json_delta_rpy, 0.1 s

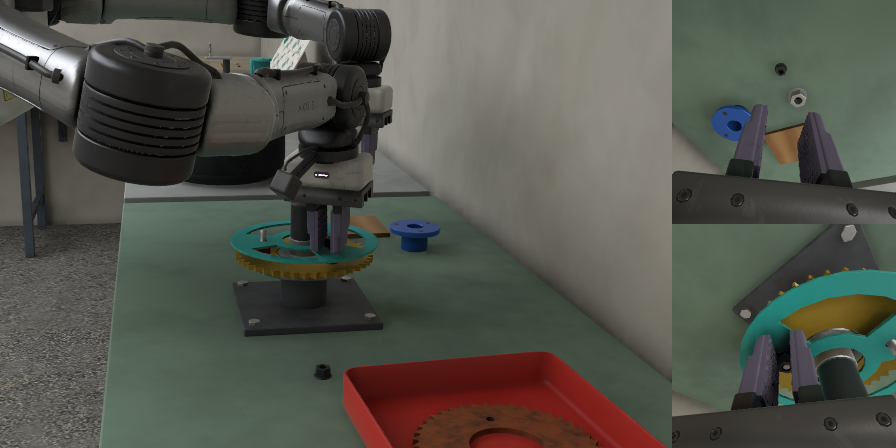R 485 -193 110, 3 7 -100, -94 35 -1, 14. L 534 45 162, 0 0 -100, -93 38 0, 30. Base. Camera 419 -1238 418, 7 96 -27, 100 -6 3

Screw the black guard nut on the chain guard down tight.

{"right": {"grip": 0.31}}
